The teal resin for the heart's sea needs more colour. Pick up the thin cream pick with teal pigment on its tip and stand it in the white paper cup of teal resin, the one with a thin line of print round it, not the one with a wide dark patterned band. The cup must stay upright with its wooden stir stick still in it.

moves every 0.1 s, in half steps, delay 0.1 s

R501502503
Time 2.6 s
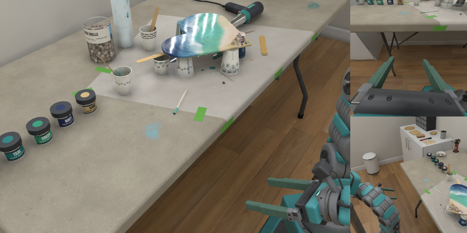C538 R540649369432548556567507574080e609579377

R497496510496504498500e494500484
R491490522493508496500e501496494
R482482536487512496500e488490510
R475478548483516494500
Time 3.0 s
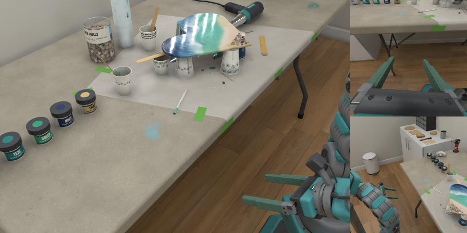C538 R538647372436551557570509571080e609578379

R469476558480520490500
R468472567478522489494
R466470570476524490500
R467470568476524490493
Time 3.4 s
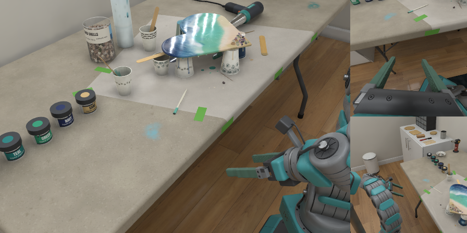C538 R531641385449565556581514557074e602574393

R467474568478522491500
R467476568478522494500e467488526
R467478568479522492492e477488511
R467478568478524491500e473486505
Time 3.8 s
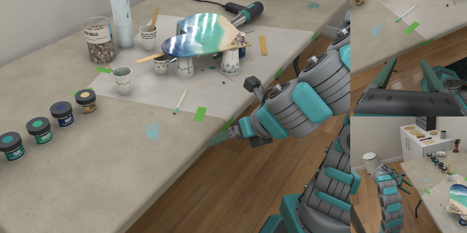C538 R524635400464578551591517539063e594571408

R465482572477524493492e471486499
R462486573477522493500e468486493
R462490573476522495493e454492502
R461492572476522495500e441498520
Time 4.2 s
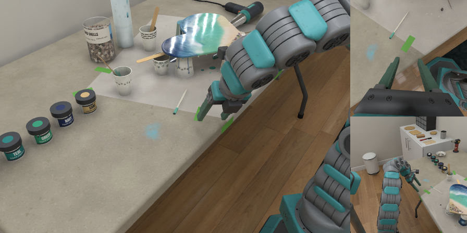C538 R516631416478589540597516519047e590568413

R461496570476522495492e432502525
R464498569476522495500e432504525
R465502567476522495493e430508524
R465508563476522495500
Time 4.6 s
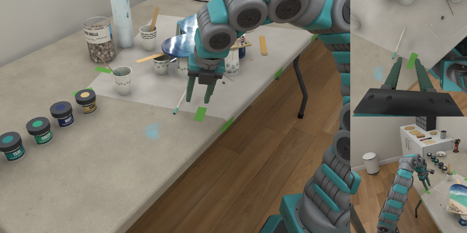C538 R508630432488596524599513498032e579569423

R469510558476522495497
R473514551476520495500
R478514540479518497500e436512504
R486514524485514495500e445504489
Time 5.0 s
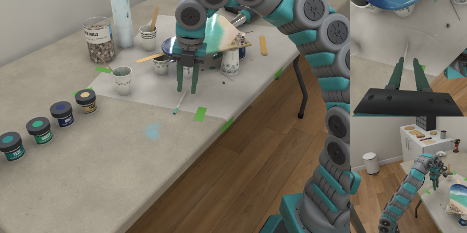C538 R502632444494600506598507480026e567572432

R493512514487510496500e456498485
R494512508488510497500e464496487
R497512505490508497500e471498490
R499510502492504498500e478502491
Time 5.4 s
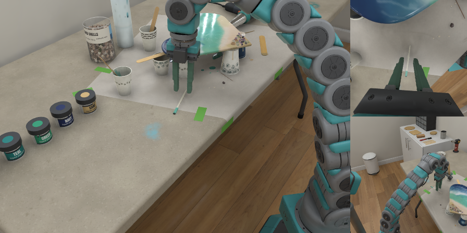C538 R500634447498600497596501471026e560572433

hold
hold
hold
hold
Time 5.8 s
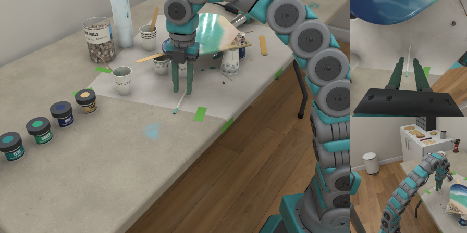C538 R500635447498600494596500470026e558572433

R501502503
hold
R502502505
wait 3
R501504503
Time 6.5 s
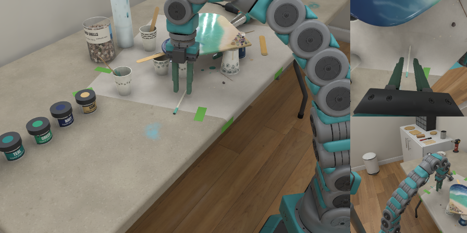C538 R500635448498600494596500471026e558572433

R503506504495502502500
R503506504492502503500
R503506504492500503500
R502508501492500503490
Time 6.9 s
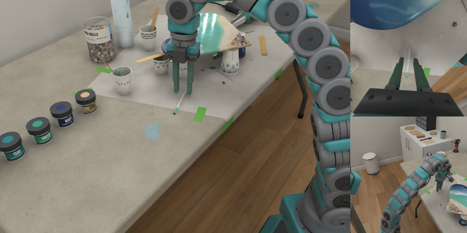C538 R500636448497600491595500470026e559573435

R502508501492500503500
R502510501492500503500
R502512501493502501500
R502512501
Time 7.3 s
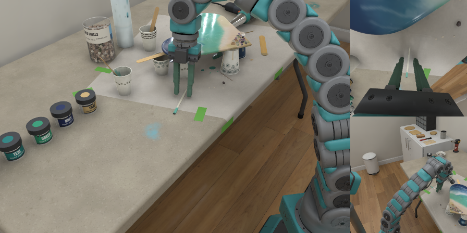C538 R500638448495599485595500469023e561574439

R499510502499500502500
R501508503
R501508503
R501508503
